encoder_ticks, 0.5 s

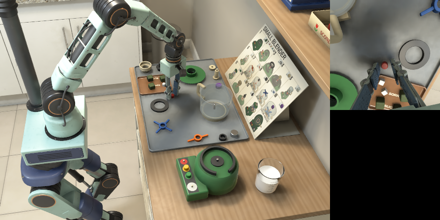R joints -10 33 19 104 -14 46 93, 469 202 32, -1 0 -100, -83 -55 1, 32. Torso joints 335. Base. Camera 246 -964 1080, 12 71 -70, 99 -16 0
1938,2421,2267,3237,1883,2567,3104,32,335,0,0,2048

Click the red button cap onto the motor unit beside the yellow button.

1938,2420,2267,3237,1883,2567,3104,0,335,0,0,2048
